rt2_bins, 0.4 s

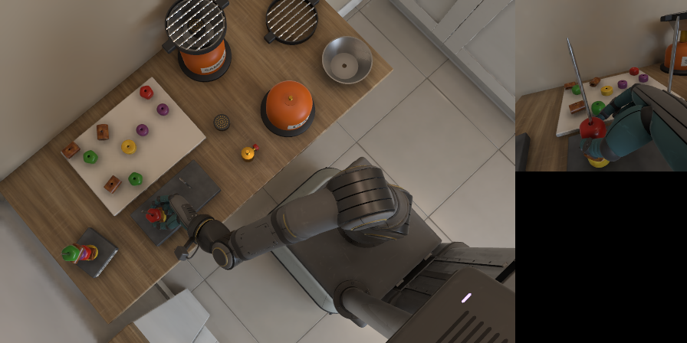R 382 368 75, 43 69 -58, 85 -52 1, 16, tips 14 18 104, 13 56 105, 6 38 53. Base. Camera 182 243 1084, 12 -11 -99, -66 -75 0

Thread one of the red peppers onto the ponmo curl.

0 127 128 130 128 128 128 193 128 119 129 127 136 130 128 128 128 128 128 128
